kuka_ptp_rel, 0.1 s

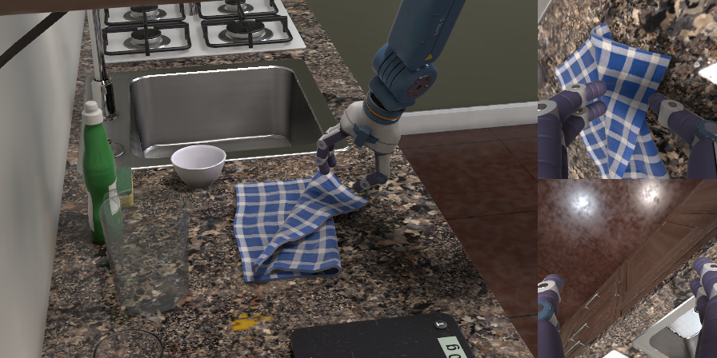R joints 130 0 66 0 -62 -90, 660 -225 206, 0 0 -100, 0 100 0, 126, tips 0 -75 146, 12 74 147, -12 74 147. L joints 137 35 115 41 9 -64, 567 330 73, 47 -9 -88, -88 -15 -45, 42, tips 0 30 145, 12 -29 146, -12 -29 147. Torso joints 831. Camera -115 1414 733, 54 -70 -46, -80 -60 -3

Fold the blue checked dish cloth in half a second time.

R: PTP_REL {A1 -0.08, A2 -0.03, A3 -0.13, A4 0.01, A5 -0.06, A6 0.02}
L: PTP_REL {A1 -1.27, A2 -1.90, A3 -2.10, A4 4.66, A5 -4.84, A6 -2.41}
L: GRIP(41.7)
